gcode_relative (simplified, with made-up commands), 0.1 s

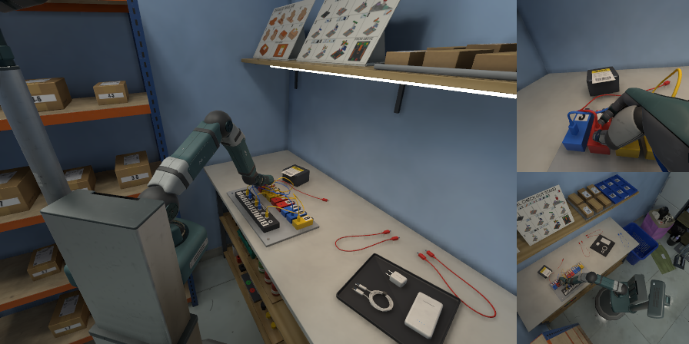R 738 -124 63, 60 41 -69, 51 -86 -6, 0, tips 11 36 124, 17 56 125, 7 45 63. Base. Camera -438 -438 742, 86 25 -45, 26 -96 -3

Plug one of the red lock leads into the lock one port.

G4 P0
